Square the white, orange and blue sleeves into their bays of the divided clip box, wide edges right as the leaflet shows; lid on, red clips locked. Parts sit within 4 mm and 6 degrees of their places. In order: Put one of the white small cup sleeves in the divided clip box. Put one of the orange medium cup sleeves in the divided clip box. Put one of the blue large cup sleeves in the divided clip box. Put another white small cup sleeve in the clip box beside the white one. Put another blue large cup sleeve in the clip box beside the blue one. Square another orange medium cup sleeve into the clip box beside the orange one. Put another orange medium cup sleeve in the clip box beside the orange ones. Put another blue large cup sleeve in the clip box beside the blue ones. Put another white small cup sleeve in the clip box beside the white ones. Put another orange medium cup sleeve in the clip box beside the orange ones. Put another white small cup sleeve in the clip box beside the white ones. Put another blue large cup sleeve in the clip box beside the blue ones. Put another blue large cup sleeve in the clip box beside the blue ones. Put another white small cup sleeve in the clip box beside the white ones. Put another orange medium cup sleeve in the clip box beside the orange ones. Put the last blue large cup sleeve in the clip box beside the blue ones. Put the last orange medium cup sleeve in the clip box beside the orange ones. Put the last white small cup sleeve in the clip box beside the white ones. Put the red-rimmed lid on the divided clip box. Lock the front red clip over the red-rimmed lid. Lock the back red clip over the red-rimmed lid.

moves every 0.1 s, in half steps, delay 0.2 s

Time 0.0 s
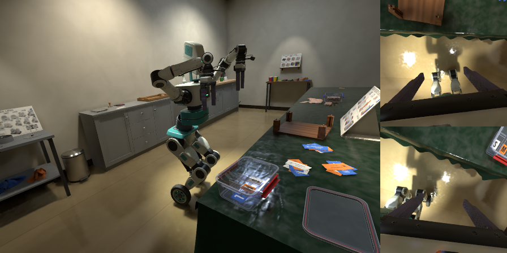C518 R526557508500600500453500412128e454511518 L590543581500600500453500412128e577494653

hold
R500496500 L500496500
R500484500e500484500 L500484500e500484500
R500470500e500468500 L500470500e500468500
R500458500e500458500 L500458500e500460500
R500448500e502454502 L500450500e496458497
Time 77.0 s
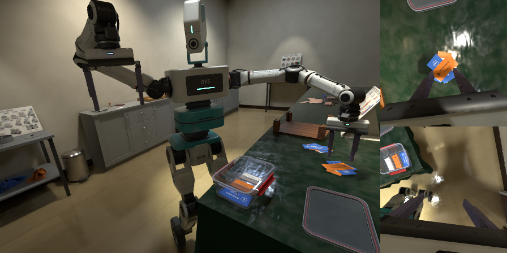C518 R441527396500600500407500463128e394482450 L657609425500600500432500574063e637518494

L498526500500570500500e500518500
L500522500500562500500e500512498
L500516500498546500500e500506498
L500514502500530500500
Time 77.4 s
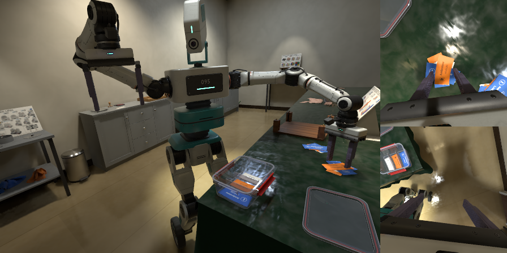C518 R441527396500600500407500463128e394482450 L657614426500600500476500597063e637521493

L500514500500514500500
L498514500
L500508500
hold
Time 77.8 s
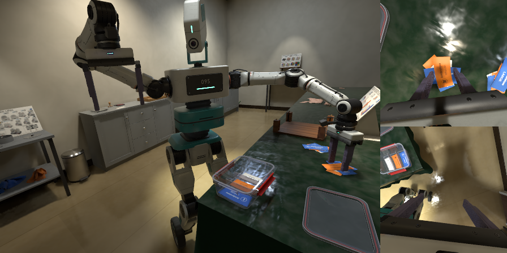C518 R441527396500600500407500463128e394482450 L657617426500600500501500600063e637522493

hold
L500508500500500500493
hold
hold
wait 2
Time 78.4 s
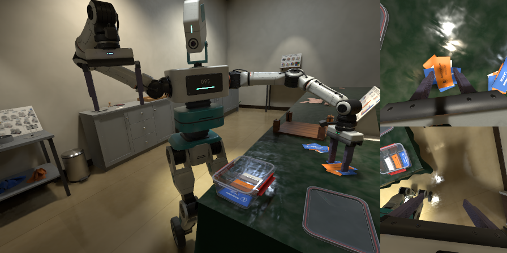C518 R441527396500600500407500463128e394482450 L657617426500600500501500600057e637523493

hold
L500508502500500500495
hold
hold
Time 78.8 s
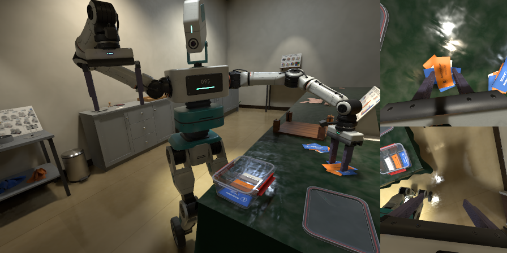C518 R441527396500600500407500463128e394482450 L657617425500600500501500600055e637523493

hold
L500508502500498500496
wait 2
L500494502500500500490
L492478499
L461456482500508500500
L423440465500518500500
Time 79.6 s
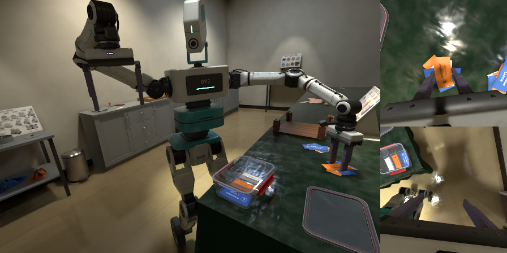C518 R442527395500600500407500463128e394482450 L656617426500600500501500600054e637522494

L396440450502524500500e482464466
L381448439502526500500e471466450
L374458433500528500500e463476438
L370466433500528502500e454484430
